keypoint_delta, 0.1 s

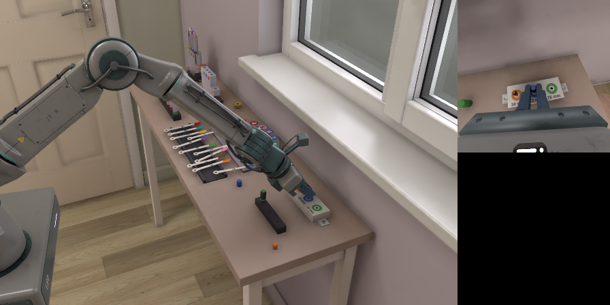R 183 724 908, 63 75 19, 29 1 -96, 11. Camera 772, -1 55 83, 100 3 0

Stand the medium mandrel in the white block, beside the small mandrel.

R500503500501500496498500505
